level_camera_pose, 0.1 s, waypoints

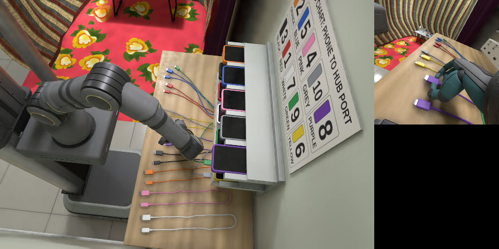R -27 823 394, -41 90 12, 22 -3 98, 6, tips 14 25 91, 15 50 92, 5 37 53. Base. Camera 832, 4 89 46, 100 -4 0
R493706348459590512522497598006t500500500i500500500m500500500 B500500500

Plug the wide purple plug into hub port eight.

R493702348459590512522497598000t501512495i502488493 B501500500
